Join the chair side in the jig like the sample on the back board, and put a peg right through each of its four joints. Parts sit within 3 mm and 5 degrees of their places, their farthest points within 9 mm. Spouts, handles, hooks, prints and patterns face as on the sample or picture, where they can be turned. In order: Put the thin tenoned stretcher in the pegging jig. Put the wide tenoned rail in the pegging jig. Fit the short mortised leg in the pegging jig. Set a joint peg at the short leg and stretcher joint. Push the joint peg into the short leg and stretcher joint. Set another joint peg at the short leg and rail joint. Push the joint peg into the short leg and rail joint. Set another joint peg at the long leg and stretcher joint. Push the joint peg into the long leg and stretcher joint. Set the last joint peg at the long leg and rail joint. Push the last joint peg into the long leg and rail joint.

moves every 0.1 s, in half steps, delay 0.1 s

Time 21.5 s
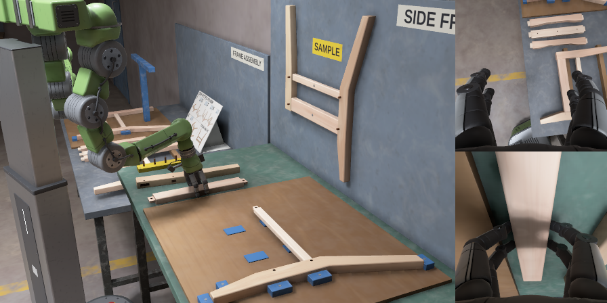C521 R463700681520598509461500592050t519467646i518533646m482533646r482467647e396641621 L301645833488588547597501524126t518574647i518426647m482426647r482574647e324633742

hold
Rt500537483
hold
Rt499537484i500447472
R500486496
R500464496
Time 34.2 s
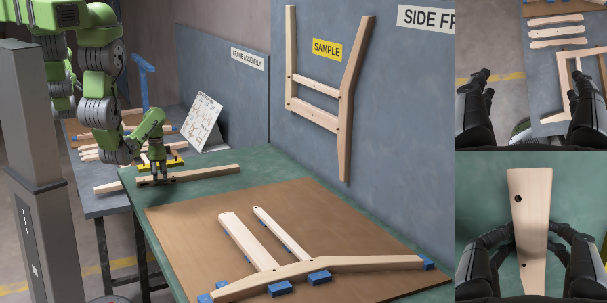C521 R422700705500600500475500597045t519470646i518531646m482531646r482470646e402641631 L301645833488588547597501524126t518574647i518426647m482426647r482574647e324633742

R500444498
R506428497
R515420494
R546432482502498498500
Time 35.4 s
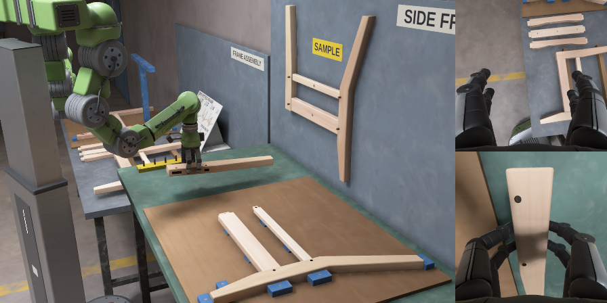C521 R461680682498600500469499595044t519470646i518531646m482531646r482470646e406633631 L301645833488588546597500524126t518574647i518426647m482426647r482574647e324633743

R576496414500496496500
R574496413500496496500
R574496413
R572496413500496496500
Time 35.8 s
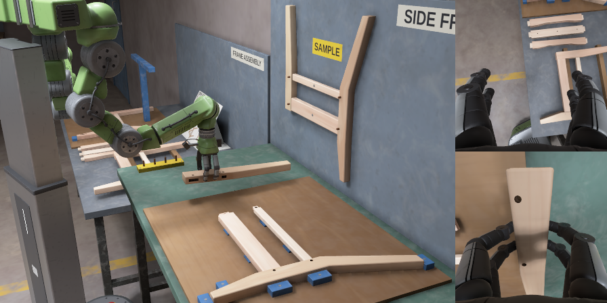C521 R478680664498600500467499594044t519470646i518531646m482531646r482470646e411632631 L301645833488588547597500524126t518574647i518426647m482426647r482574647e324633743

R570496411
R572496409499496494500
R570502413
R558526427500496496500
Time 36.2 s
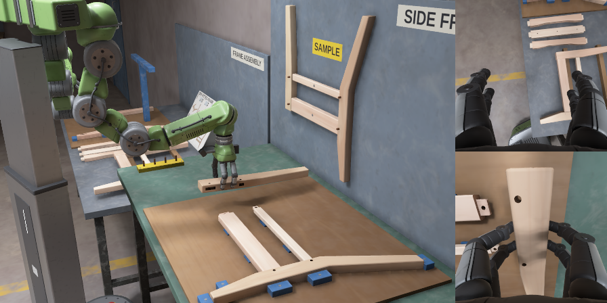C521 R491680648498600500465499594044t519470646i518531646m482531646r482470646e417631630 L301645833488588547597500524126t518574647i518426647m482426647r482574647e324633743

R544550444
R524558469
R508552487
R502542496
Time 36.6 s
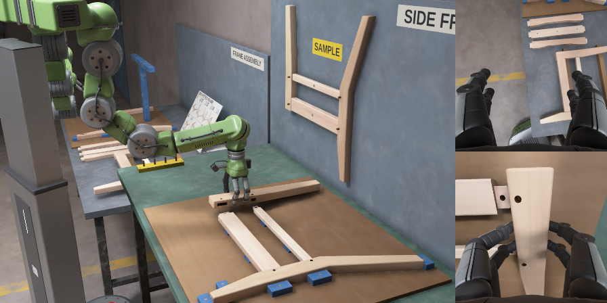C521 R499693638498600500463500593044t519470646i518531646m482531646r482470646e424633629 L301644833488588547597501524126t518574647i518426647m482426647r482574647e324633743

R498528500
R498514500
R498504498502500498500
hold
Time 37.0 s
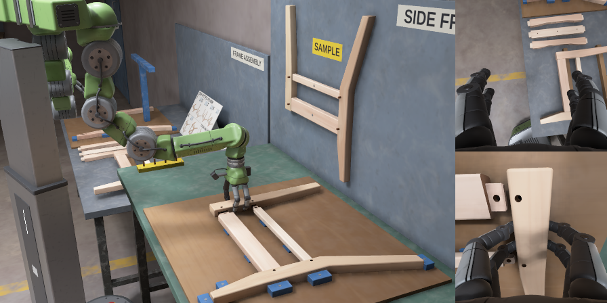C521 R499697638500600500463500593044t519470646i518531646m482531646r482470646e423634628 L301645833488588547597501524126t518574647i518426647m482426647r482574647e324633743

hold
hold
Rt499537484i500448470m500447470
hold
R500500498
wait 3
R499500494
R501500490
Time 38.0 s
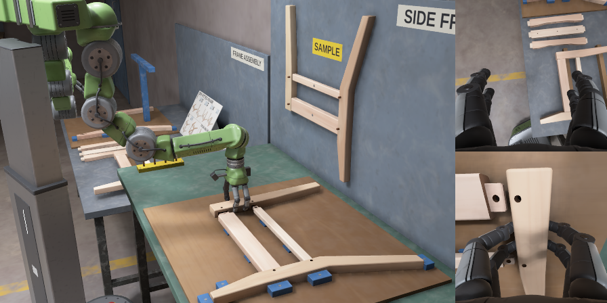C521 R499697638500600500463500593044t518470646i518531646m482531646r482470646e423635628 L301645833488588547597501524126t518574647i518426647m482426647r482574647e324633743

R503500488
R504500485
R506500483500502500500
hold
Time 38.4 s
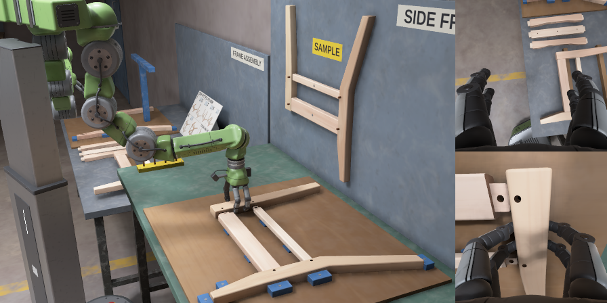C521 R500697636500600500463500593044t518470646i518531646m482531646r482471646e423634628 L300645833488588546597501524126t518574647i518426647m482426647r482574647e324633743

hold
hold
R503500488
R506500479
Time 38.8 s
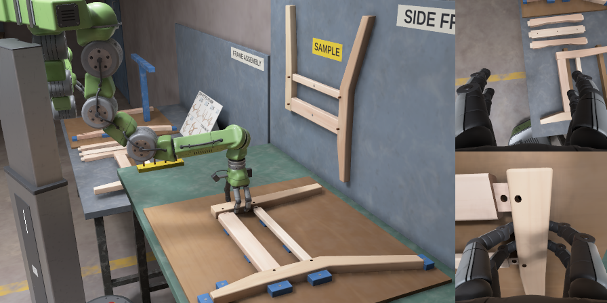C521 R500697636500600501464499593044t518471646i518531646m482532646r482471646e424634628 L300645833488588546597501524126t518574647i518426647m482426647r482574647e324633743

R509500473
R512500466498498500500t500536483i500447471m500446471r500549473
R512500464
R512500468498496498500
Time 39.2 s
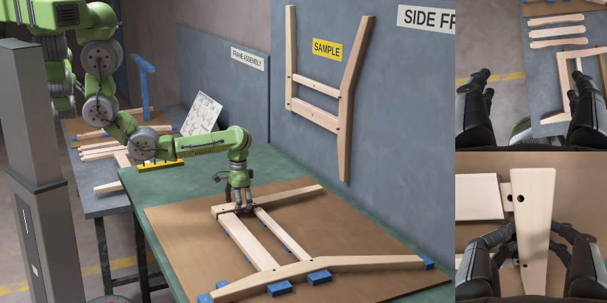C521 R501697633499600501464498593044t519474645i518535646m482534646r482473645e425634627 L300645834488588546597501524126t518574647i518426647m482426647r482574647e324633742

R512500468
R514500466498494498500
R514500466
R512500468
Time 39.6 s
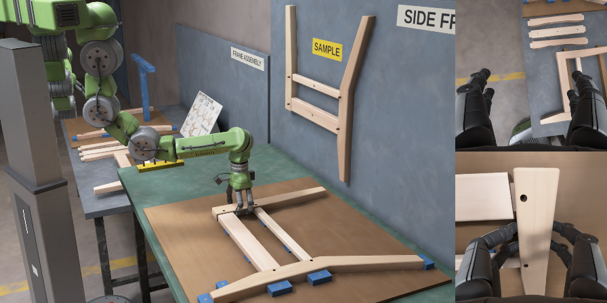C521 R502697630499600502464498593044t518475645i518536646m482536646r482475645e426634626 L300645834488588546597500524126t518574647i518426647m482426647r482574647e324633742

R511500473496494498500
hold
R509498475
hold
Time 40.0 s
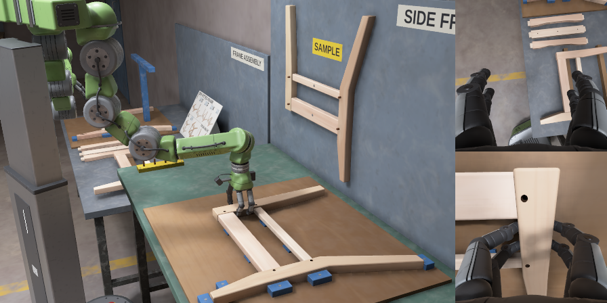C521 R503697629499600503462497593045t518477644i518538646m482537646r482477645e427634626 L300645834488588546597500524126t518574647i518426647m482426647r482574647e324633742

R509500477
R506498483
R505498489
R505500489
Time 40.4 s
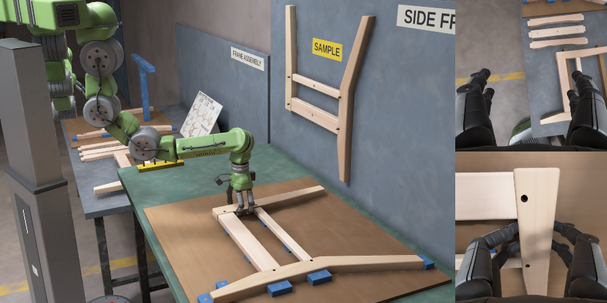C521 R503697629499600502463497593044t518477644i518538646m482537646r482477645e426634626 L301645834488588546597501524126t518574647i518426647m482426647r482574647e324633742

hold
hold
Rt500526488i500444474m500445474r500540478
Rt500517494i500454486m500454486r500533487
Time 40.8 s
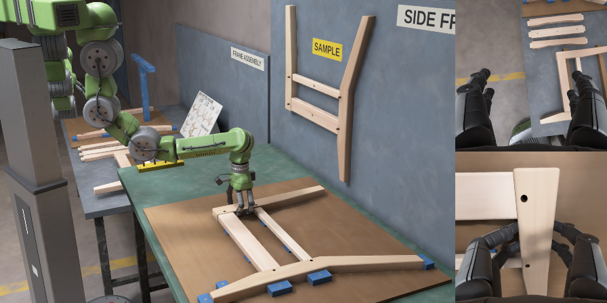C521 R503697629499600502463498593045t518477644i518538646m482537646r482477645e426634626 L301645833488588546597500524126t518574647i518426647m482426647r482574647e324633742

Rt500498504i500479500m500480500r500506502
Rt500469507i500511505m500511505r500473507
R503504488t500457503i500533500m500534500r500459503
Rt500459497m500531498r500455497
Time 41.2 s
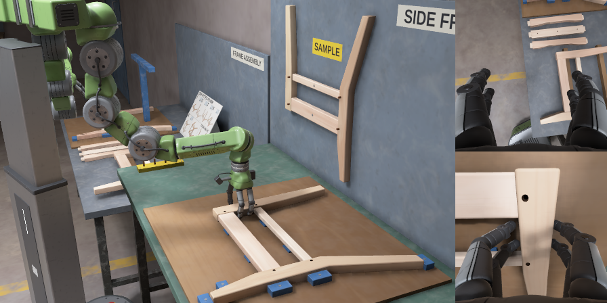C521 R503697628500600501462499592085t518449652i518550651m482550651r482454652e426634626 L300645833488588546597500524126t518574647i518426647m482426647r482574647e324633742

Rt500478495i500524495m500524495r500472494
Rt500491497
hold
hold
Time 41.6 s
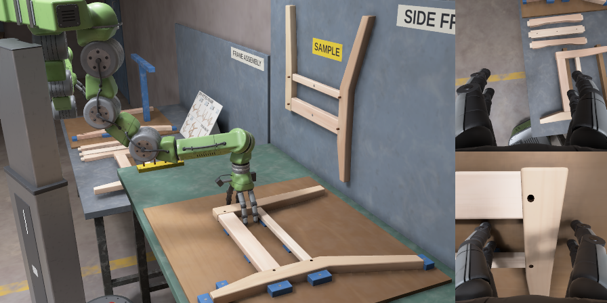C521 R503697628500600500461500592126t518427647i518573647m482573647r482427647e426634626 L301644833488588547597501524126t518574647i518426647m482426647r482574647e324633743

Rt500499500
R500496498t500505500i500497500m500497500r500503500
R500476498t500512500i500491500m500491500r500509500
R498452502t500511500i500488500m500488500r500512500e498482500 Le500502500
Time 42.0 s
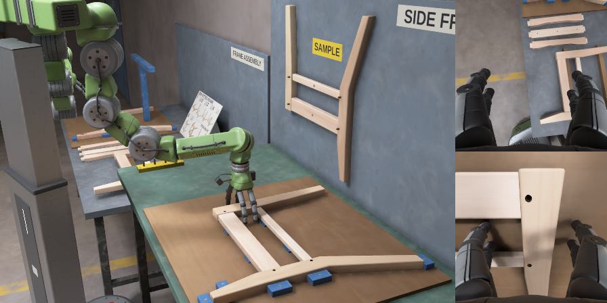C521 R503696628500600500461500592126t518430647i518572647m482571647r482429647e426634626 L301645833488588547597501524126t518574647i518426647m482426647r482574647e324633743

R493442523501500494500t500509500i500488500m500489500r500511500e485484506 Le500504500
R484444550503500488500t500506500i500488500m500489500r500511500
R473464578506500483500t500505500i500488500m500489500r500511500
R469486594508500481500t500505500i500488500m500489500r500511500
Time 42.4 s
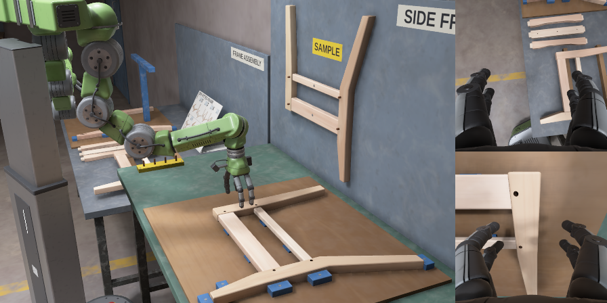C521 R500684639508600502461501592095t518443647i518554647m482555647r482446647e419632628 L301644833488588547597501524126t518574647i518426647m482426647r482574647e324634743

R464498599510500481500t500506500i500488498m500489499r500511499
R459500598512500482500t500507499i500488492m500488494r500512494
R455502596512500484500t500508499i500488487m500488489r500512489
R453502594514500486500t500509498i500488487m500487486r500512486
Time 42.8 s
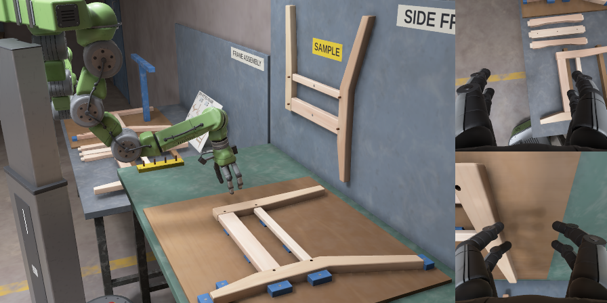C521 R493684658520598508462501592073t518450647i518539642m482541643r482459643e410635629 L301645833488588547597501524126t518574647i518426647m482426647r482574647e324634743

R451502595517500490500t500509494i500489491m500489489r500511489
R449502593515500494500t500509491i500490496m500490494r500510494
R448500591516498498500t500510488m500491498r500510498
R446502589514498500500t500511490i500495500m500495500r500505500
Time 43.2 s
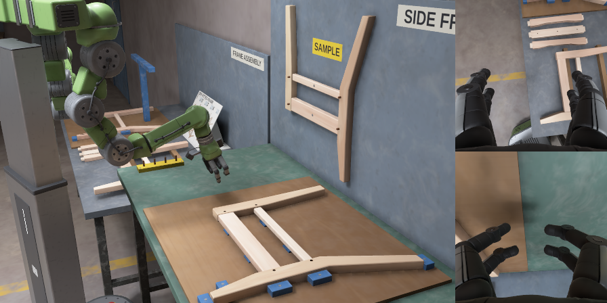C521 R482684679527595517462494592047t518462639i518526631m482527631r482473631e402638627 L300645833488588547597501524126t518574647i518426647m482426647r482574647e324634743

R446500589512498503500t500509494i500495500m500495500r500505500
R446500591511498505500t500508497i500496500m500496500r500504500
R446500591509498509500t500507499r500503500
R446500591505498511500t500506500
